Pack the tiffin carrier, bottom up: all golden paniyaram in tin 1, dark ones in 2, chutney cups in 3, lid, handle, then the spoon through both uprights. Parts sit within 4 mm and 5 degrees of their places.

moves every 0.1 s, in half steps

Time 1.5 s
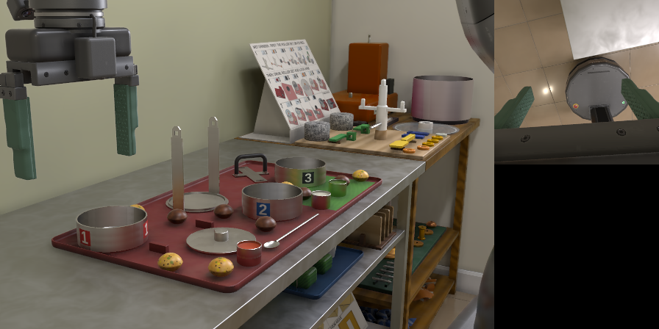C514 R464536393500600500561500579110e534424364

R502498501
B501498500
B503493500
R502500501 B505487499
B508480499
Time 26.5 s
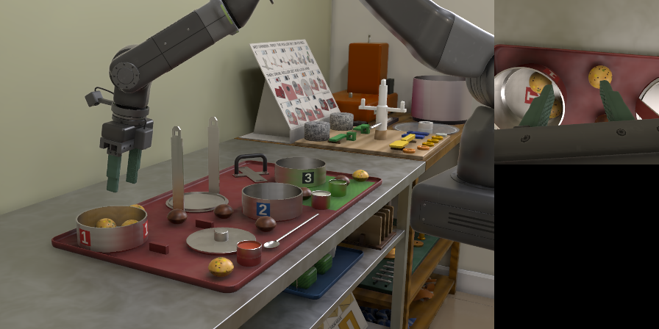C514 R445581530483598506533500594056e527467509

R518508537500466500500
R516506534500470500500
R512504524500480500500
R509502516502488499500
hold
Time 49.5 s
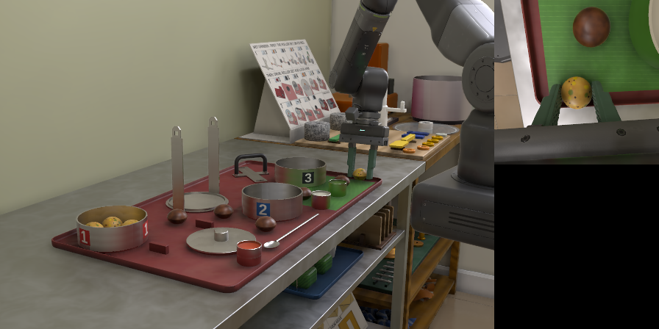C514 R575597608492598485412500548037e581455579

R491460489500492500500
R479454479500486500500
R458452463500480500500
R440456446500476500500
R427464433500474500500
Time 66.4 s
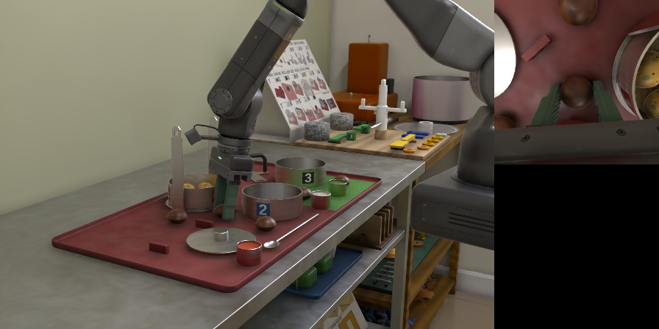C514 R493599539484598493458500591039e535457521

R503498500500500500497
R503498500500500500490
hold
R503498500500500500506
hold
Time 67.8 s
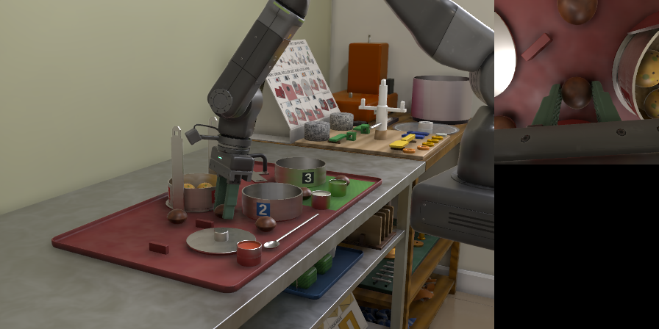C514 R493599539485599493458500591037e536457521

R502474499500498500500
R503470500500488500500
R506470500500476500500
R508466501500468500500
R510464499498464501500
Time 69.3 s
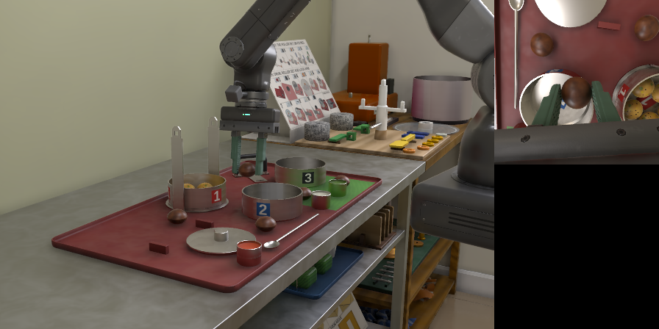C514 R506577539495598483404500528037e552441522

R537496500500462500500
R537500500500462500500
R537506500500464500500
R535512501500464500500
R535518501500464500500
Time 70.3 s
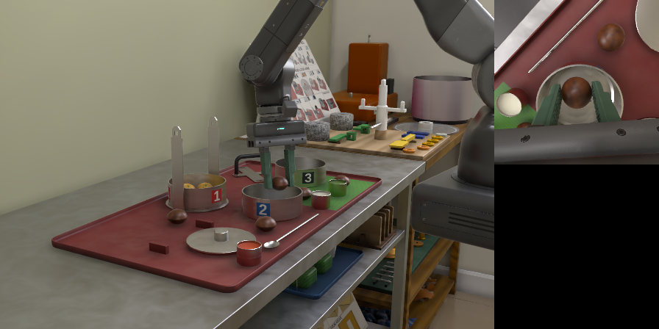C514 R522585539507598484408500461037e549444524

R505546496500488500500
R505550493
R503542495
R503530497501500502506
R503514500
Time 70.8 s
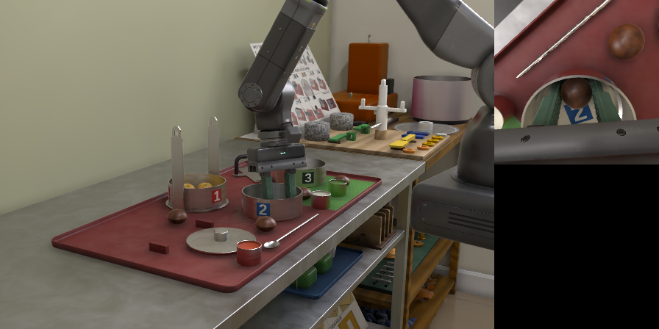C514 R522597538508598484410500456037e541452525

hold
hold
hold
hold
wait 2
R502488499
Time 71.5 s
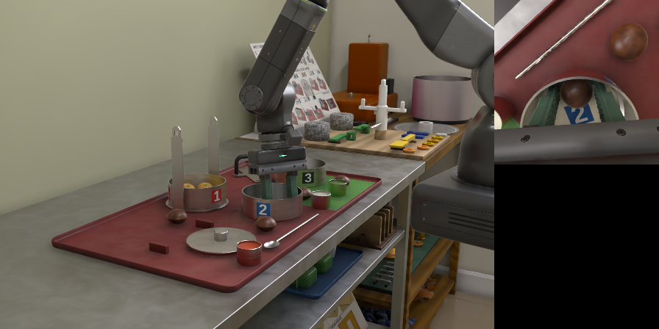C514 R522597538508599485410500456043e541452525

R502472499
R502454499500502500500
R502442499500506500514
R499446493500518500500
R495458485500528500500
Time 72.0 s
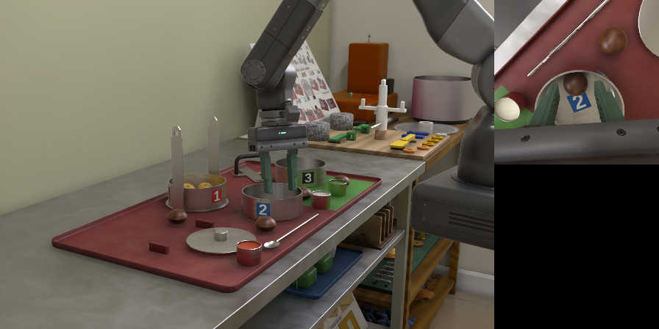C514 R522585537506599484407500464043e549444523

R490468477499534498500
R488474468499536498500
R484482463500536500500
R485488461501536502500
R485498461500536500500
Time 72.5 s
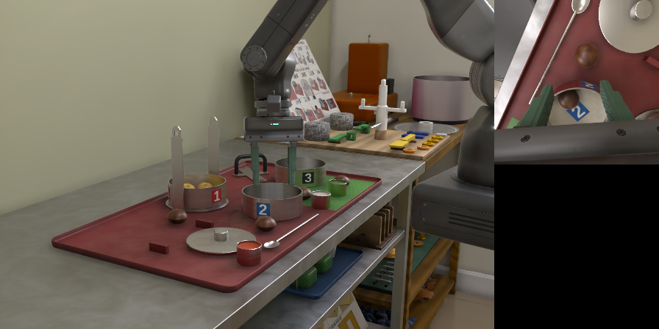C514 R518580528501599483400500497057e554439517

R485506461498536501500
R486510465498532501500
R490512469500528500500
R492510478500520500500
R494506487500512500500
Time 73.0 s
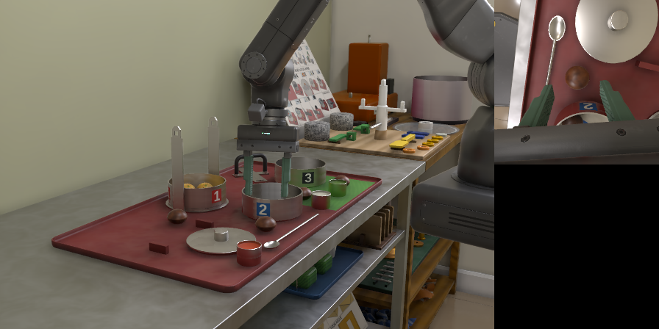C514 R514583520496599483403500522057e551440512

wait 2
R503498500
hold
R503500500
R503506500
R503516500
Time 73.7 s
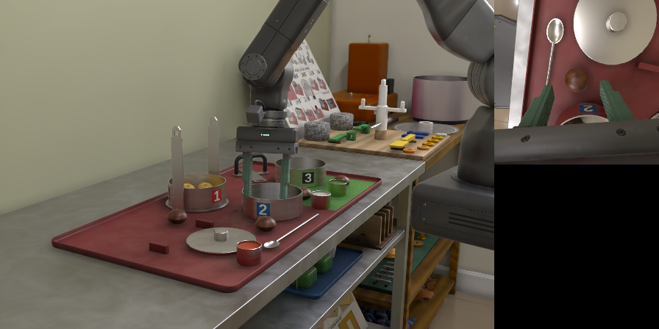C514 R514584520496599483403500523057e550441511

R503532500
R503546500
R502552499
R502550499
R501538502
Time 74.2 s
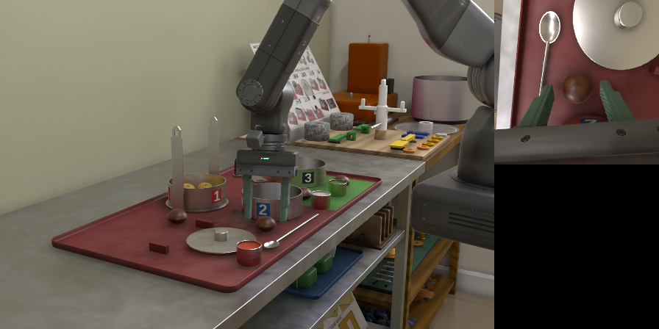C514 R514596519496599483403500523057e541449512

R501522502
R503508500
hold
hold
R502498499500502500481
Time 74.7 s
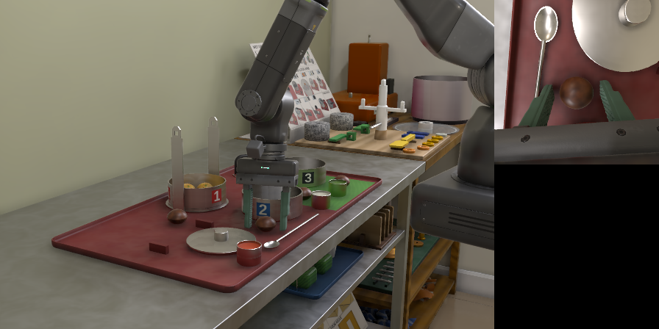C514 R514599520496599483403500523057e539452512

hold
hold
hold
hold
hold
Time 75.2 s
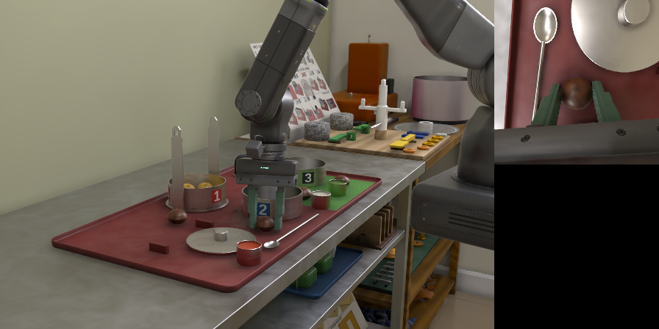C514 R514599519496599483403500524038e539452512

R501488502
R501474502
R503464503498510501500
R502458506498524501500
R500454513500532500500
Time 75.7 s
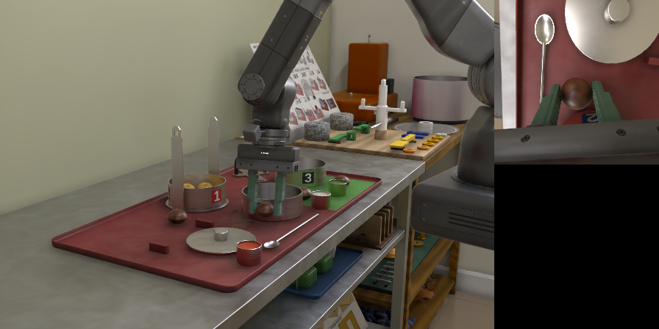C514 R513591520494598483406500535038e544447512

R500452518500534500500
R498456528500536500500
R496462538500536500500
R495470546500536500500
R496478551500536500500
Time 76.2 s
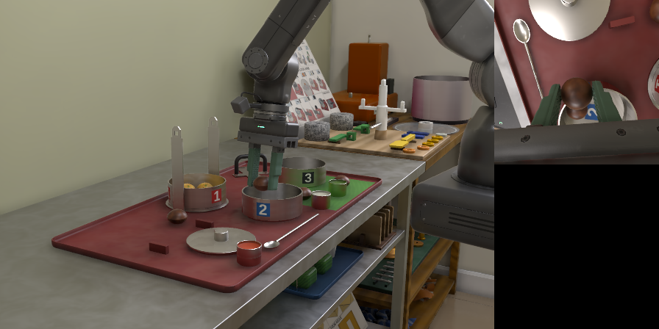C514 R512581530489598486423500564038e553439516

R496488554500536500500
R496498554500534500500
R495512546501534502500
R497524537501534502500
R498538523500528500500
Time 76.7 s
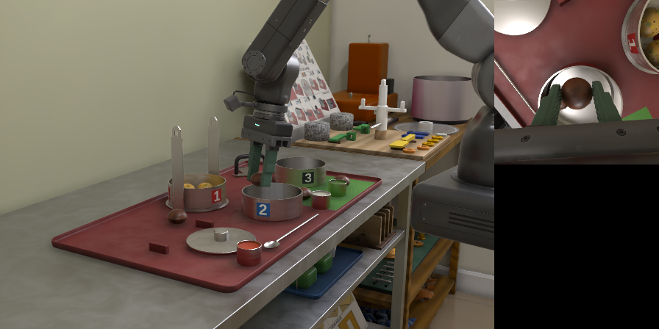C514 R511584542485598490448500585038e552441523

R498546510500520500500
R498550501
R497550497500504500500
R499540496
R500528497500500500504
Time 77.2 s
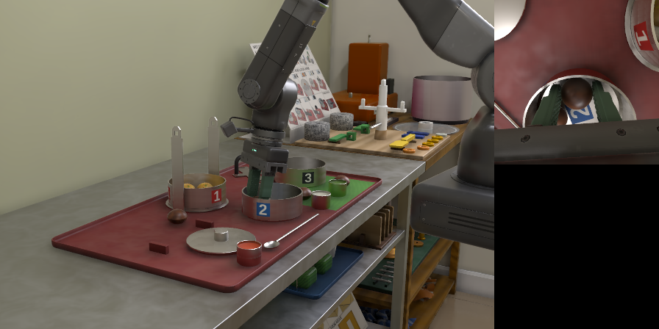C514 R510596542485598491454501589038e542450526

R502512499
hold
R501498502
hold
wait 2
R502486499
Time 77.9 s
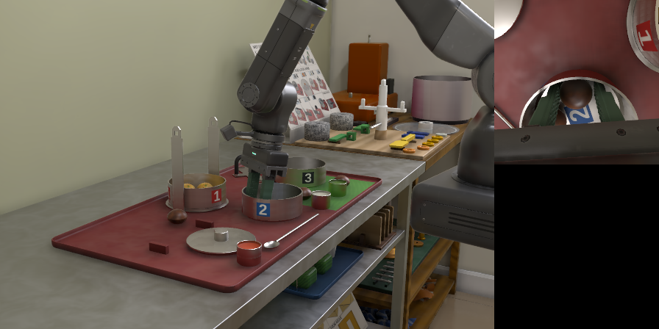C514 R510598543485598491454501589042e541452526

R502470499
R503450500501502502500
R503438500500508500514
R499438498500520500500
R493446498500532500500
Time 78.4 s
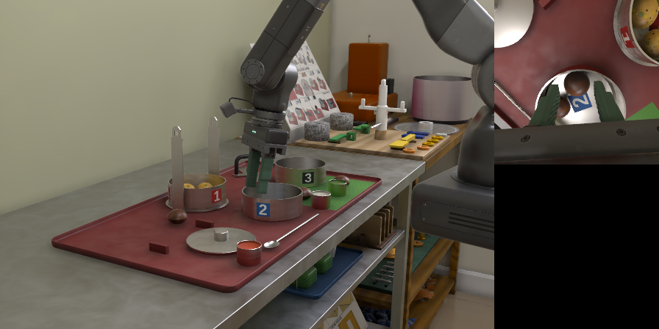C514 R509585542484598493461500592046e550443523

R485452497500536500500
R479456494500538500500
R469462492500538500500
R463470487500536500500
R460480487500536500500
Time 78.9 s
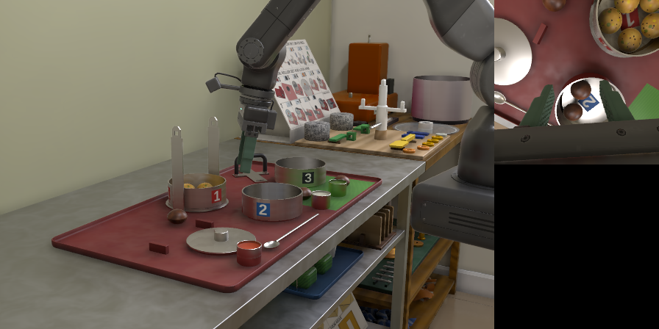C514 R502574541483598499494500600056e556438517

R457490487500538500500
R456500488500538500500
R454506487501538502500
R454510487501538502500
R456514485498538501500
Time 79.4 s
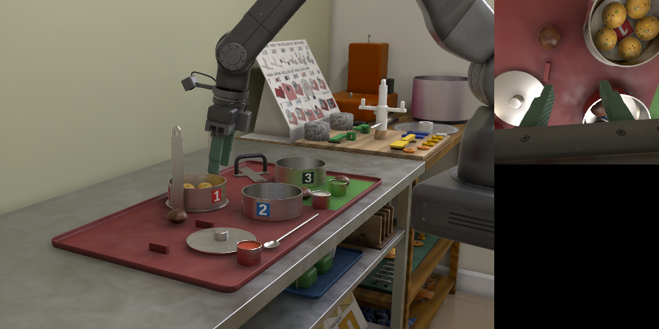C514 R489574537483598506529499596056e549442513

R456518488498538501500
R454518487500536500500
R454520487500536500500
R457520487500538500500
R460518487501534502500
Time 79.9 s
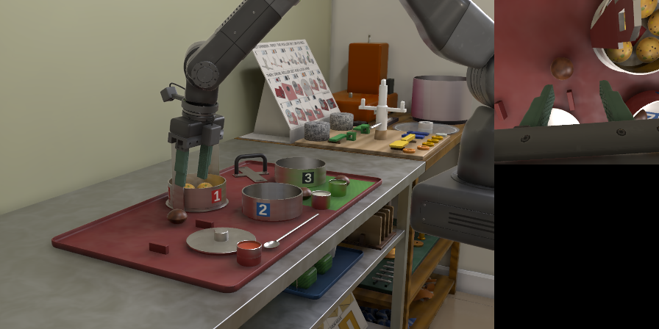C514 R477580533487599511561500579056e540451509

R464514489500530503500
R475510492498522501500
R486506496500512500500
R496502498500506500500
hold
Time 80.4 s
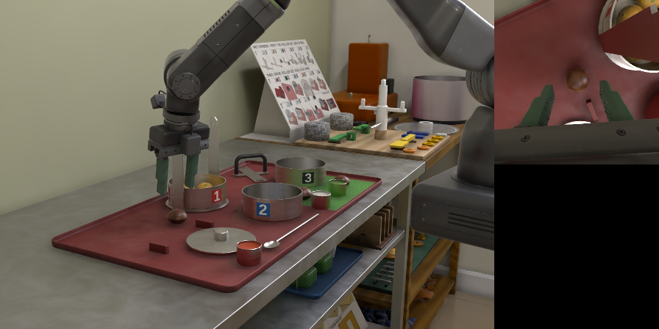C514 R470583531489599513574500568056e535455507

R503498500
hold
R503500500
R503506500
R503516500
R503532500
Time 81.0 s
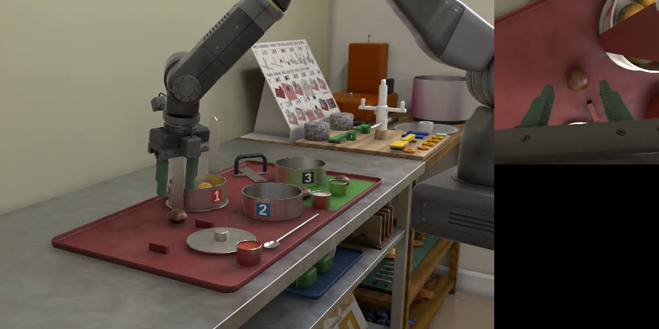C514 R470585531489599513574500567056e534457507

R503546500
R503550500
R503550500
R503536500
R503522500
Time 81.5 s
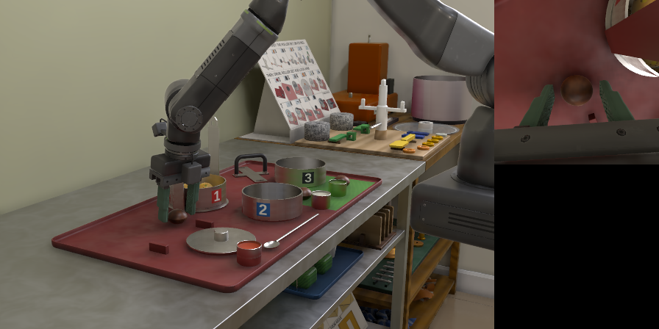C514 R470598531489599513574500567056e528465507

hold
hold
hold
R503498500501500502482
hold
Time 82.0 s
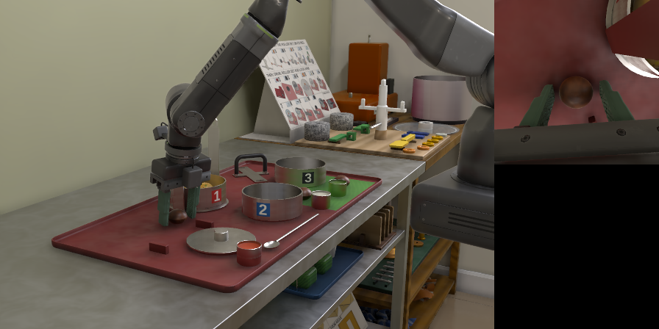C514 R471599531488598513574500567054e528465507

hold
R500498500
hold
hold
hold
R503486500
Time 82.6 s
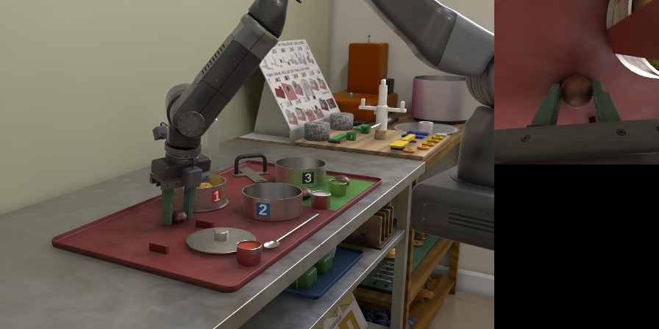C514 R470599531488598513574500567038e528465507

R504472502
R514456507500502500500
R526446512500504500500
R548436522498506501500
R568436534500508500500
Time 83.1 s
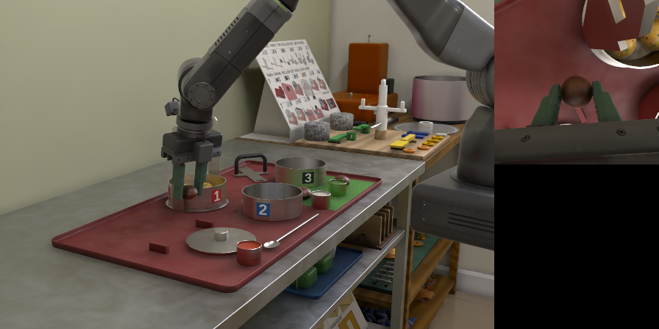C514 R478585535488598513576501565038e535455509

R582444543500510500500
R587458546499510498500
R591474548499508498500
R594492548500508500500
R593510547502508499500
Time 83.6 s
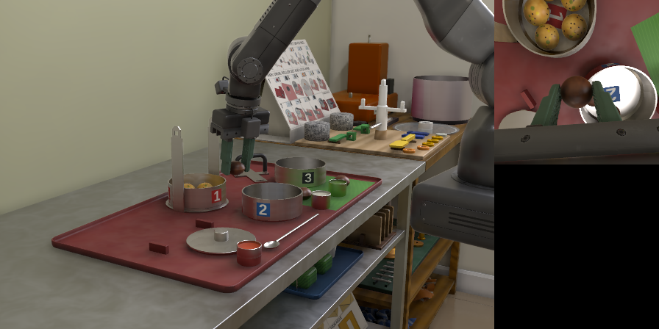C514 R502578548489598514581501558038e549442516

R585522543502508499500
R564532532500508500500
R541538520500506500500
R519546510
R505552506
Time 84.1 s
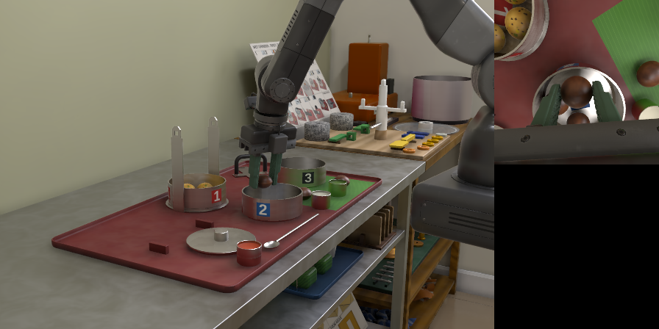C514 R514589554491599514584500554038e547445523

R498552504
R497542503500496500500
R497526500500486500500
R496512495501478502500
R495504491501470502500
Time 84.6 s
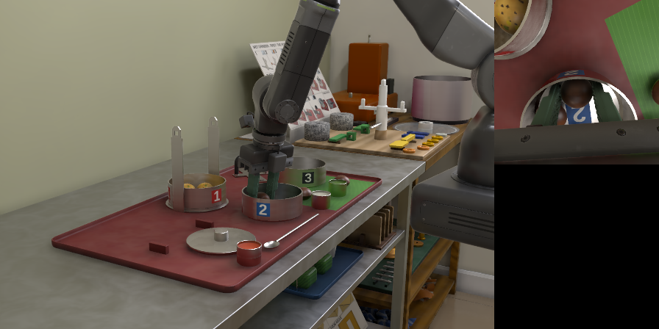C514 R512597554489598514577500564038e540453526

R494502490500464500500
R494500490500464500500
R494498490498464501500
R495498491498466501500
R497498490500470500500
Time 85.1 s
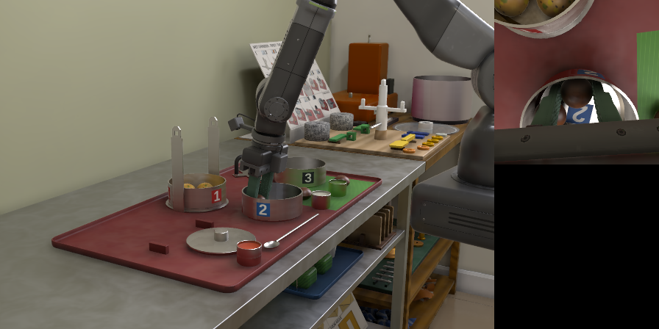C514 R510598552485598509552501585038e540453525

R498498491500478500500
R499498496500488500504
R500498500500494500500
hold
hold
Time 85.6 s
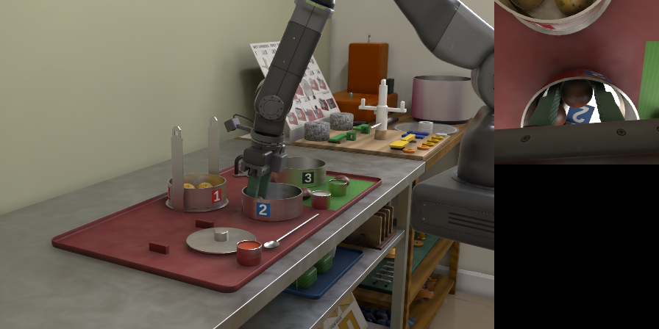C514 R509597551484598507544500590042e540453525

hold
R503500500
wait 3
R502486499
R502470499
R503450500500504500500
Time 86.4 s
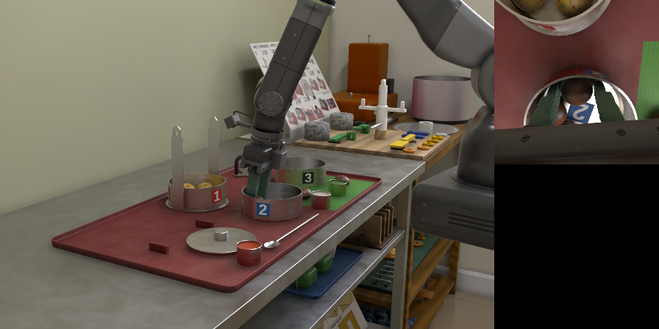C514 R509596551484598507544500590042e542450524

R506438500500508500514
R511442507500518500500
R519454513500530500500
R528466521500536500500
R536472524500538500500
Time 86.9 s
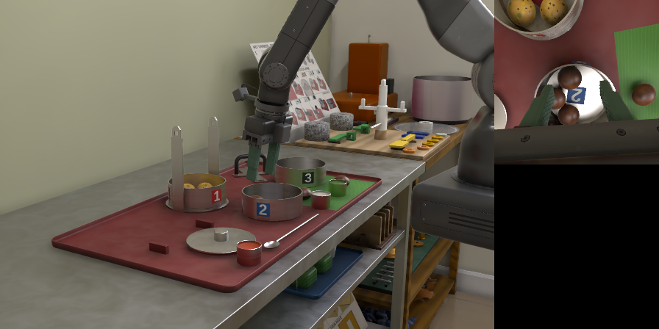C514 R513581553486598510562500579056e553441523

R542480530500538500500
R547488533500538500500
R548496535500536500500
R550502534502536499500
R549508532502536499500
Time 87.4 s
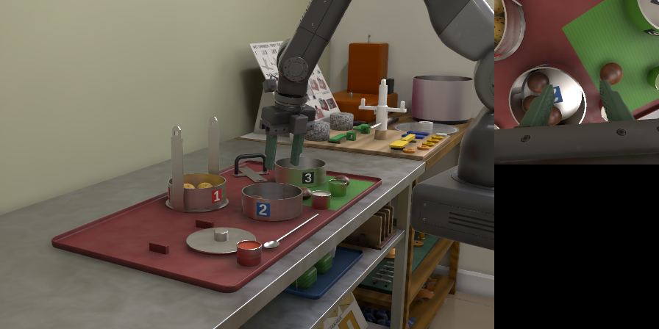C514 R525579562491598515585500552056e558438527

R547512531500536500500
R543514529500534500500
R538514526500530500500
R527510519500520500500
R518506511500512500500
